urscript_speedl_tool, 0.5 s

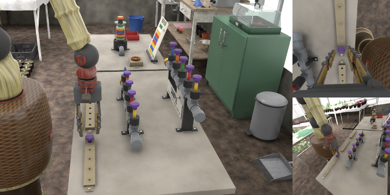R -181 632 961, -1 100 0, -99 -1 -15, 44. Camera 697, 2 46 89, 100 -4 0

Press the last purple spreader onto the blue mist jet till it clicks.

speedl(in_tool([0.001, -0.001, 0.023, 0.00, 0.00, 0.00]), a=5)
rq_move(170)
